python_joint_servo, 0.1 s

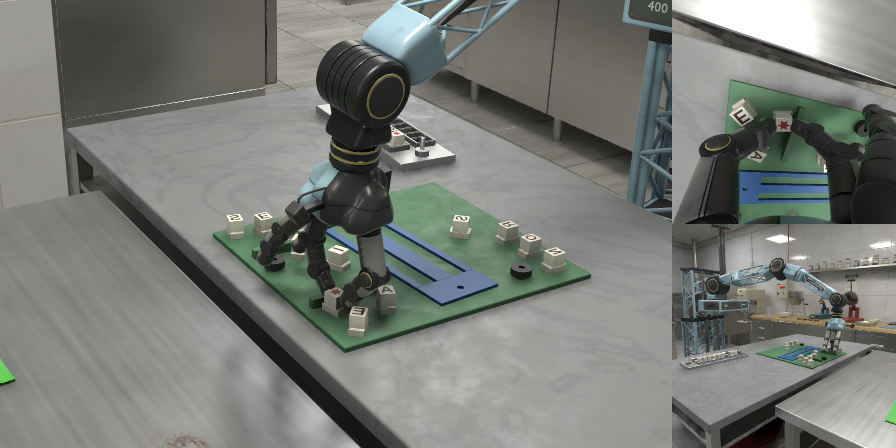R joints -8 74 -25 51 21 59 84, 957 -67 43, -1 -11 -99, -8 -99 11, 16, tips 0 -22 175, 30 107 169, 0 18 177, -30 107 171. Torso joints 654. Camera 1883 733 702, -68 -60 -42, -66 75 2
arm.servo_j([-0.138, 1.290, -0.441, 0.886, 0.361, 1.032, 1.464])
arm.gripper.move(0.016)
arm.move_thumb(0.000, -0.022, 0.175)
arm.move_index(0.030, 0.107, 0.169)
arm.move_middle(0.000, 0.018, 0.177)
arm.move_ring(-0.030, 0.107, 0.171)
torso.move(0.654)

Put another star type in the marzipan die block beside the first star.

arm.servo_j([-0.142, 1.253, -0.442, 0.915, 0.355, 1.039, 1.449])
arm.gripper.move(0.001)
arm.move_thumb(0.000, -0.010, 0.171)
arm.move_index(0.030, 0.099, 0.175)
arm.move_middle(0.000, 0.000, 0.170)
arm.move_ring(-0.030, 0.108, 0.170)
